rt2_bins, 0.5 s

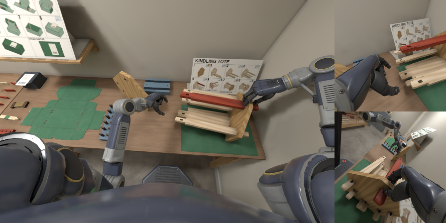R 444 -364 1128, 0 12 -99, 4 99 12, 11, tips 20 35 123, 26 63 126, 7 60 125, -10 42 56, -22 42 51. L 448 42 1042, -1 -57 -82, -98 17 -10, 43, tips 15 -6 124, 15 -85 125, 6 -44 75, -10 -40 66, -22 -40 59. Base. Head 4 60. Camera 96 5 1604, 50 3 -87, 6 -100 0

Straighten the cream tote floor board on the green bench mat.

0 128 128 128 128 128 128 254 128 128 128 128 128 128 128 128 128 128 128 128 128 128 128 153 96 59 110 134 131 149 128 125 128 128 130 128 128 128 127 128 128 129 128 128 128 128 128 128 128 128
